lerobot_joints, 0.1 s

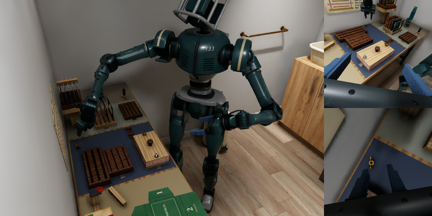R joints 72 53 -93 67 61 -80 -64, 513 -504 110, -3 -45 -89, -100 7 0, 38. L joints 27 37 -22 103 -77 79 -63, 433 106 264, -4 -91 -42, -100 7 -5, 110. Torso joints 492. Base. Camera 1362 322 980, -77 -32 -55, -38 92 -1
{"right_j1.pos": 71.9, "right_j2.pos": 52.6, "right_j3.pos": -93.4, "right_j4.pos": 66.7, "right_j5.pos": 61.0, "right_j6.pos": -79.7, "right_j7.pos": -63.9, "right_grip.pos": 34, "left_j1.pos": 27.1, "left_j2.pos": 37.0, "left_j3.pos": -21.5, "left_j4.pos": 102.7, "left_j5.pos": -76.8, "left_j6.pos": 79.1, "left_j7.pos": -62.6, "left_grip.pos": 100, "t1.pos": 492.1, "forward.pos": 0.0, "left.pos": 0.0, "turn_left.pos": 0.0}

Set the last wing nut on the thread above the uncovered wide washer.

{"right_j1.pos": 70.1, "right_j2.pos": 52.7, "right_j3.pos": -94.8, "right_j4.pos": 65.0, "right_j5.pos": 57.4, "right_j6.pos": -73.1, "right_j7.pos": -70.9, "right_grip.pos": 34, "left_j1.pos": 27.1, "left_j2.pos": 37.0, "left_j3.pos": -21.5, "left_j4.pos": 102.7, "left_j5.pos": -76.8, "left_j6.pos": 79.1, "left_j7.pos": -62.6, "left_grip.pos": 100, "t1.pos": 492.1, "forward.pos": 0.0, "left.pos": 0.2, "turn_left.pos": 0.0}
